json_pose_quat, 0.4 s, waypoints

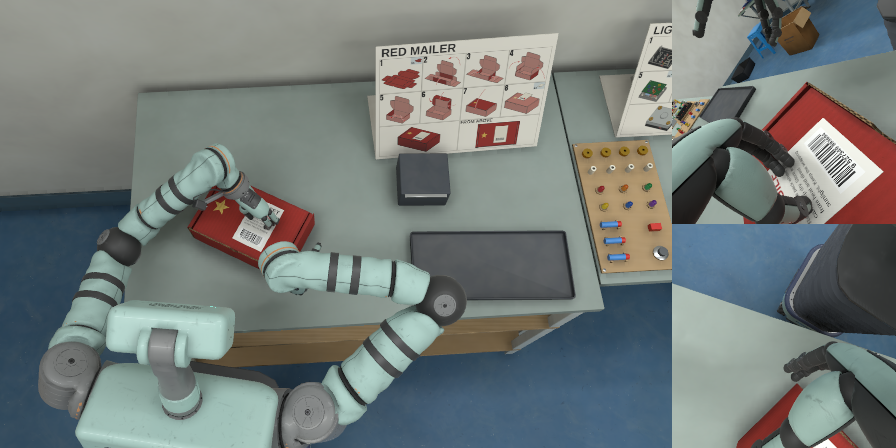R 436 -172 171, 73 -23 -64, -61 20 -77, 81, tips 13 -11 103, 18 89 104, 4 89 106. L 552 -27 86, -1 2 -100, 30 95 2, 30, tips 12 -18 104, 18 -60 105, 3 -61 104. Base. Camera 70 -272 1395, 36 5 -93, 15 -99 1
{"right": {"position": [0.436, -0.172, 0.171], "rotation": [0.250, -0.535, 0.731, -0.340], "gripper": 0.081, "thumb": [0.013, -0.011, 0.103], "index": [0.018, 0.089, 0.104], "middle": [0.004, 0.089, 0.106]}, "left": {"position": [0.552, -0.027, 0.086], "rotation": [0.007, -0.151, -0.988, -0.012], "gripper": 0.030, "thumb": [0.012, -0.018, 0.104], "index": [0.018, -0.060, 0.105], "middle": [0.003, -0.061, 0.104]}, "base": [0.000, 0.000, 0.000]}

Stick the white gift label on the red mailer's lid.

{"right": {"position": [0.438, -0.172, 0.170], "rotation": [0.248, -0.535, 0.732, -0.342], "index": [0.018, 0.089, 0.105], "middle": [0.003, 0.088, 0.105]}, "left": {"position": [0.523, -0.017, 0.087], "rotation": [-0.009, -0.151, -0.988, 0.015], "gripper": 0.031, "thumb": [0.013, -0.017, 0.104], "index": [0.018, -0.061, 0.105], "middle": [0.003, -0.061, 0.105]}}
